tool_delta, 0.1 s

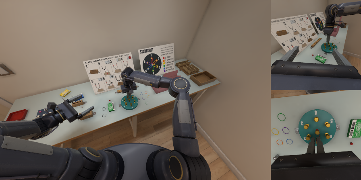R -50 599 469, 0 100 0, -93 0 -38, 6. L -302 469 314, 59 24 78, 77 12 -62, 110. Base. Camera 672, 0 75 66, 100 0 0

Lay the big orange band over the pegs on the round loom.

R496486500500500519509 L500500500500500500500 B500500500
